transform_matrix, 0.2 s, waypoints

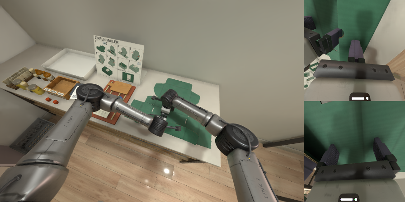R 555 27 835, 0 0 -100, 100 -5 0, 93. L 443 36 858, 38 -2 -92, -92 5 -38, 0. Base. Head 18 58. Camera 227 21 1472, 51 16 -85, 31 -95 0
right matrix: 0.051 0.999 0.001 0.555 0.999 -0.051 0.002 0.027 0.002 0.001 -1.000 0.835; gripper: 0.093
left matrix: -0.055 -0.923 0.380 0.443 -0.998 0.050 -0.024 0.036 0.004 -0.381 -0.925 0.858; gripper: 0.000
base: 0.000 0.000 0.000
head: 0.315 1.012

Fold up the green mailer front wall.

right matrix: 0.060 0.998 -0.003 0.549 0.998 -0.060 -0.004 0.027 -0.004 -0.003 -1.000 0.823; gripper: 0.094
left matrix: -0.054 -0.925 0.376 0.441 -0.999 0.049 -0.023 0.036 0.002 -0.377 -0.926 0.854
head: 0.320 1.012
